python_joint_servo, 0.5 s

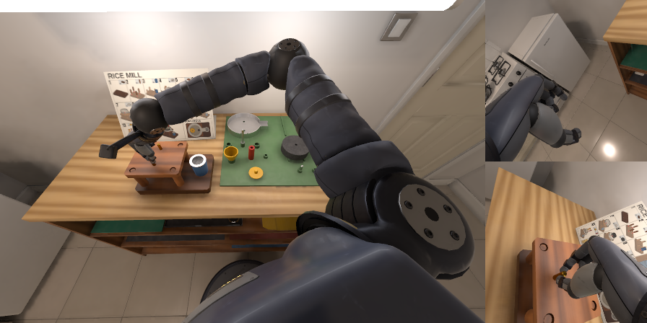R joints 102 22 -105 103 63 -57 66, 553 21 152, 3 1 -100, 90 44 3, 0, tips 16 36 124, 17 55 126, 6 45 63, -10 43 56, -22 42 51. L joints 78 127 -72 136 76 -62 45, 301 500 201, 0 0 -100, -88 -48 0, 37, tips 15 -11 124, 15 -83 125, 6 -44 74, -10 -40 66, -21 -39 60. Torso joints 707. Base. Head -34 52. Camera 113 -42 552, 52 -35 -78, -56 -83 0
right.servo_j([1.777, 0.391, -1.829, 1.793, 1.093, -0.998, 1.149])
right.gripper.move(0.000)
right.move_thumb(0.016, 0.036, 0.124)
right.move_index(0.017, 0.055, 0.126)
right.move_middle(0.006, 0.045, 0.063)
right.move_ring(-0.010, 0.043, 0.056)
right.move_little(-0.022, 0.042, 0.051)
left.servo_j([1.355, 2.212, -1.263, 2.374, 1.318, -1.084, 0.793])
left.gripper.move(0.037)
left.move_thumb(0.015, -0.011, 0.124)
left.move_index(0.015, -0.083, 0.125)
left.move_middle(0.006, -0.044, 0.074)
left.move_ring(-0.010, -0.040, 0.066)
left.move_little(-0.021, -0.039, 0.060)
torso.move(0.707)
base.move(0.000, 0.000, 0.000)
head.move(-0.589, 0.900)

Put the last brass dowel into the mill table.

right.servo_j([1.756, 0.387, -1.837, 1.792, 1.063, -0.992, 1.165])
right.move_thumb(0.018, 0.048, 0.120)
right.move_index(0.018, 0.044, 0.121)
right.move_little(-0.021, 0.041, 0.051)
left.move_index(0.016, -0.083, 0.125)
left.move_middle(0.006, -0.044, 0.073)
left.move_little(-0.022, -0.039, 0.059)
